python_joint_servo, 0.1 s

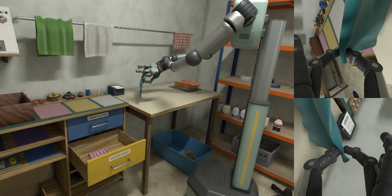R joints 38 10 -26 51 -22 -24 24, 813 -115 972, 74 33 -59, 55 22 80, 0, tips 0 -11 144, 23 78 145, 0 7 145, -23 87 142. L joints 41 12 -74 67 34 -69 60, 714 109 969, 73 33 -59, -54 -24 -81, 0, tips 0 12 144, 23 -87 142, 0 -6 145, -23 -88 140. Torso joints 932. Base. Camera 69 1498 1286, 38 -88 -29, -91 -41 6
right.servo_j([0.657, 0.173, -0.447, 0.887, -0.375, -0.411, 0.425])
right.gripper.move(0.000)
right.move_thumb(0.000, -0.011, 0.144)
right.move_index(0.023, 0.078, 0.145)
right.move_middle(0.000, 0.007, 0.145)
right.move_ring(-0.023, 0.087, 0.142)
left.servo_j([0.710, 0.203, -1.294, 1.173, 0.599, -1.199, 1.039])
left.gripper.move(0.000)
left.move_thumb(0.000, 0.012, 0.144)
left.move_index(0.023, -0.087, 0.142)
left.move_middle(0.000, -0.006, 0.145)
left.move_ring(-0.023, -0.088, 0.140)
torso.move(0.932)
base.move(0.000, 0.000, 0.000)

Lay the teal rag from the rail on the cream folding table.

right.servo_j([0.630, 0.185, -0.451, 0.901, -0.375, -0.404, 0.420])
right.move_thumb(0.000, -0.002, 0.140)
right.move_middle(0.000, -0.006, 0.139)
right.move_ring(-0.023, 0.089, 0.140)
left.servo_j([0.686, 0.204, -1.301, 1.181, 0.611, -1.197, 1.044])
left.gripper.move(0.001)
left.move_thumb(0.000, 0.003, 0.141)
left.move_index(0.023, -0.089, 0.140)
left.move_middle(0.000, 0.007, 0.139)
left.move_ring(-0.023, -0.089, 0.140)
